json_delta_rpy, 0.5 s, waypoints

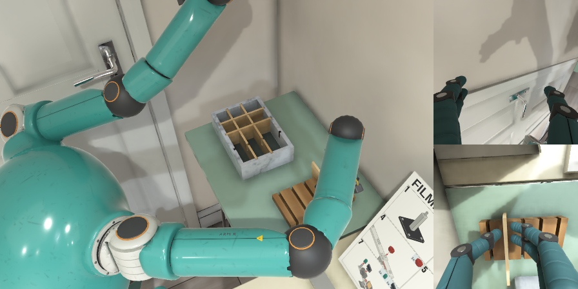R 572 -368 61, 0 0 -100, -94 34 0, 14, tips 0 -16 145, 12 15 147, -12 15 146. L 529 102 440, 13 81 -57, -20 -54 -82, 126, tips 0 75 145, 12 -74 147, -12 -74 147. Base. Camera -13 -714 1047, 38 53 -76, 73 -67 -11

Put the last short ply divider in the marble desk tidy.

{"right": {"position": {"x": 0.0, "y": -0.1, "z": 0.2}, "grip": 0.00, "thumb": {"thumb_x": 0.0, "thumb_y": 9.3, "thumb_z": 0.1}, "index": {"index_x": 0.0, "index_y": -8.3, "index_z": -0.6}, "middle": {"middle_x": 0.0, "middle_y": -7.2, "middle_z": 0.1}}, "left": {"position": {"x": 0.1, "y": 0.1, "z": -0.3}}, "base": {"forward": -0.1, "left": 0.1, "turn_left": 0.0}}
